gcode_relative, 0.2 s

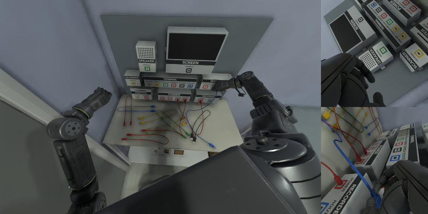R 499 -602 1061, 44 -21 -88, 43 90 0, 3, tips 15 26 91, 16 46 90, 5 37 53, -9 35 47, -18 34 44. L 538 99 1256, 98 6 -17, -6 100 0, 10, tips 14 -23 90, 14 -56 91, 6 -36 62, -8 -33 55, -18 -33 50. Base. Head -22 52. Camera 116 -26 1595, 57 -23 -79, -37 -93 0

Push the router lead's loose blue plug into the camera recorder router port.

T1 G91 G1 X2.5 Y0.3 Z-1.3 A0.0 B0.0 C0.0 S0.0
T2 G91 G1 X0.0 Y0.0 Z0.0 A0.0 B0.0 C0.0 S10.5
